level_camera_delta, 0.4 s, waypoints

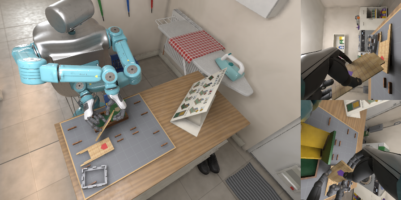R -106 737 447, -44 84 -32, 89 38 -25, 24, tips 15 27 124, 21 66 125, 4 67 125. L -155 798 421, 74 59 -34, 10 39 91, 41, tips 15 -8 125, 15 -82 126, 6 -45 63. Base. Camera 1814, 10 79 60, 99 -12 0

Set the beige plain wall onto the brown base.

R500501500500500500489t500506500i500495500m500495500 L500500500500500500485t500486499i501514499m500500501 B500500500
